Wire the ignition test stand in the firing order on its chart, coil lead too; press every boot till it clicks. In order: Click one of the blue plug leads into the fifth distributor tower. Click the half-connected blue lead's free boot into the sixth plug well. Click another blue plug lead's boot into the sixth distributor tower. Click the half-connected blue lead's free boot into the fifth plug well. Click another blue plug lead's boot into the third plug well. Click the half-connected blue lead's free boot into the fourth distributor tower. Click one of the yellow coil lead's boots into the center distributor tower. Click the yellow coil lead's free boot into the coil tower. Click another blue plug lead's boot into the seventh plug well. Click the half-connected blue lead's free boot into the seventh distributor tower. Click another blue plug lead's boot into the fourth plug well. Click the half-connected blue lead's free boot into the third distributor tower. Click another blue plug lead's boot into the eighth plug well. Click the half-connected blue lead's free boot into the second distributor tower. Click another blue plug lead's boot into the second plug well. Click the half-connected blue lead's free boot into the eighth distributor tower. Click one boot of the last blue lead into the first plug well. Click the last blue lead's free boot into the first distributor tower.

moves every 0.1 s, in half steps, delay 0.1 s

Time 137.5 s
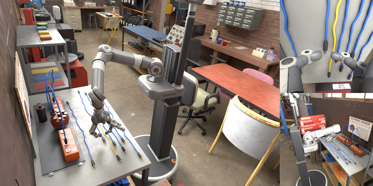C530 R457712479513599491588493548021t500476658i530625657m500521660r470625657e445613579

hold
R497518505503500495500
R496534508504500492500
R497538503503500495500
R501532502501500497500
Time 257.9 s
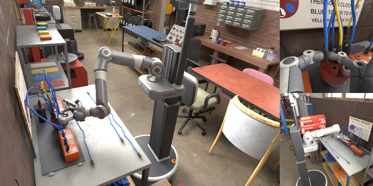C530 R384691496401513494494501600008t500482657i530625656m500513659r470626655e446616573

hold
hold
R501512502
R501504502
hold
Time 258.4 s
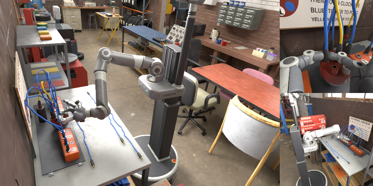C530 R384692496401514494494501600008t500482656i530625656m500513659r470626655e446615573

R500504500
hold
R501504502
hold
Rt500511494i500499501m500483490
R501502502t500504498i500500501m500493497
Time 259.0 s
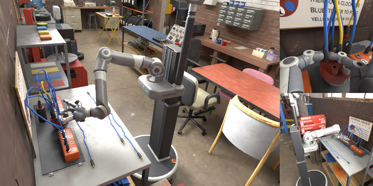C530 R384692496401514494494501600008t500482657i530625656m500513659r470626655e446615573

R502500499t500499500m500500501
R502500499t500498500m500502500
R504500501t500497499m500502499
R518496503503494497500t500496500i500501499m500503499
R533492506508484493500t500496500i500501499m500506500r500499501
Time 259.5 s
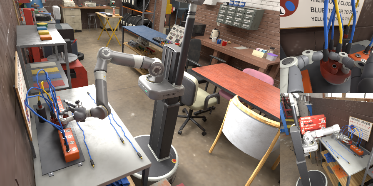C530 R387691497402516491490499600016t500478657i530624658m500517659r470626655e446614574

R550486520515476489500t500498501
R560486538524470488500
R555488554532468488500
R544492568541468489500e541400565
R532498576547470489500
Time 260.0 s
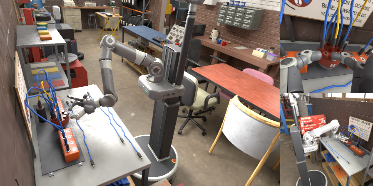C530 R400689507409530472465477591022t500476658i530624658m500521660r470625656e453591588

R521504581549472491500
R510504579549476491500
R506506578549478491500
R501510575551478490500
R497512576551480488500
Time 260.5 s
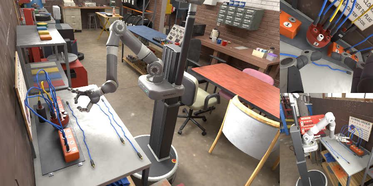C530 R404691529419551471443444560022t500476658i530624658m500522660r470625656e469569595

R494512575550480486500
R492514576550480484500
R489516579549480482500
R489516583548480479500
R489516585543478476500
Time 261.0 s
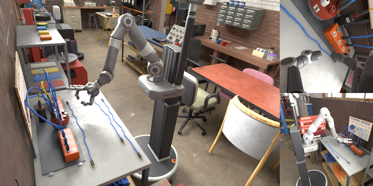C530 R402696551433573485426436518022t500476658i530624658m500522660r470625656e482558591

R492514587538478473500
R495512583529480472500
R497508578520484471500
R503504589515486468500
R507498603514488464500
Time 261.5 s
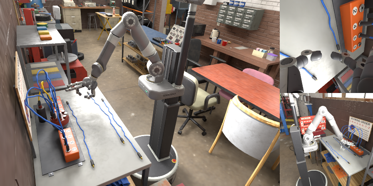C530 R402699575457590494411457488022t500476658i530624658m500522660r470625656e487555584

R511500616511490463500
R514502624509492463500
R513512628509490470500
R508520625509488476500
R506530611510484484500
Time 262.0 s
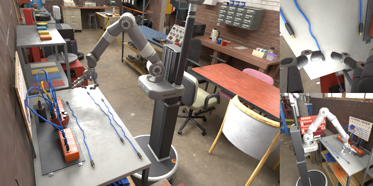C530 R406702612487599500404487474022t500476658i530624658m500522660r470625656e480560589

R502538592512478492500
R502544566516474497500
R501544542518472503500
R500532519514478504500
hold
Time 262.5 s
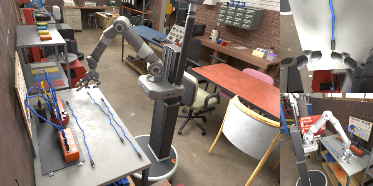C530 R406712625488599508412493453022t500476658i530624658m500522660r470625656e472566594

hold
R500498500
R498500501
R489512493500496500500
R475526481500490500500
